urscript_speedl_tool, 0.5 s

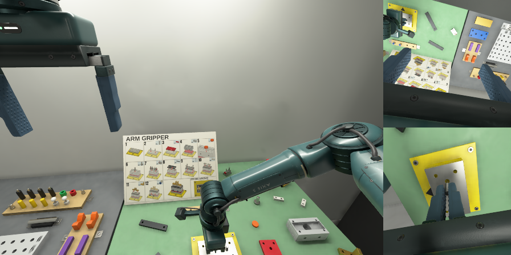R 54 523 254, 0 100 0, -11 0 99, 7. L -168 87 187, 0 100 0, -99 0 -11, 110. Base. Head -6 26. Camera 597, 0 44 90, 100 0 0

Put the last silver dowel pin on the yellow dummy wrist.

speedl(in_tool([0.000, 0.000, 0.023, 0.00, 0.00, 0.00]), a=5) # right
rq_move(255) # right
speedl(in_tool([0.000, 0.000, 0.000, 0.00, 0.00, 0.00]), a=5) # left
rq_move(0) # left
set_base([0.000, 0.000, 0.000])
set_head([0.00, 0.00])
